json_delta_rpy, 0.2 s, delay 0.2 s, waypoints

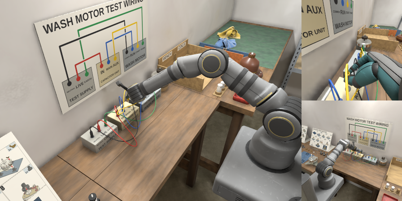R 691 -37 123, 68 0 -74, 0 -100 -1, 2, tips 12 29 104, 13 48 105, 5 38 53. Base. Camera 109 621 742, 46 -66 -60, -83 -56 0

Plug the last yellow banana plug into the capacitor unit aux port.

{"arm": {"position": {"x": 0.2, "y": 0.6, "z": -21.5}, "rotation": {"roll": -0.1, "pitch": -0.1, "yaw": 0.3}, "grip": 0.00, "thumb": {"thumb_x": 2.1, "thumb_y": 4.0, "thumb_z": -1.0}, "index": {"index_x": 1.0, "index_y": -5.0, "index_z": -2.0}, "middle": {"middle_x": 0.0, "middle_y": -1.0, "middle_z": 3.2}}, "base": {"forward": 0.4, "left": -0.8, "turn_left": 0.0}}
